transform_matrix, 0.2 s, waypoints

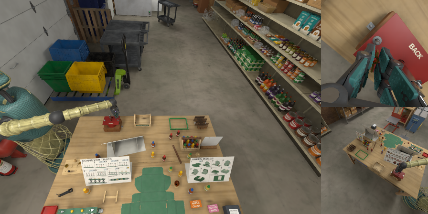R 840 296 193, 0 0 -100, -72 -69 0, 11. Base. Camera 1469 -595 1518, -9 66 -75, 98 20 6
matrix: 0.692 -0.722 -0.004 0.840 -0.722 -0.692 0.001 0.296 -0.004 0.003 -1.000 0.193; gripper: 0.011
base: 0.000 0.000 0.000

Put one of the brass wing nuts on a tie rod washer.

matrix: 0.691 -0.722 -0.005 0.841 -0.722 -0.691 0.001 0.294 -0.004 0.003 -1.000 0.192; gripper: 0.000
